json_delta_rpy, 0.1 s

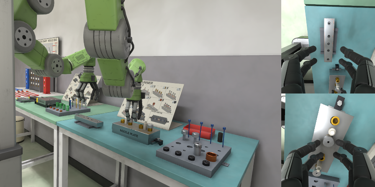R 499 41 64, 1 0 -100, 94 34 1, 37, tips 18 -26 147, 18 27 147, -18 21 145, -18 -20 145. L 431 336 129, 0 0 -100, 100 0 0, 60, tips 18 38 147, 18 -38 147, -18 -38 147, -18 38 147. Base. Camera -197 -546 299, 78 62 -12, 63 -78 6

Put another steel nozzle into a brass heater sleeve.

{"right": {"position": {"x": 0.3, "y": -2.6, "z": 8.3}, "rotation": {"roll": 0.0, "pitch": 0.0, "yaw": -0.5}, "grip": 0.28}, "left": {"grip": 0.48}}
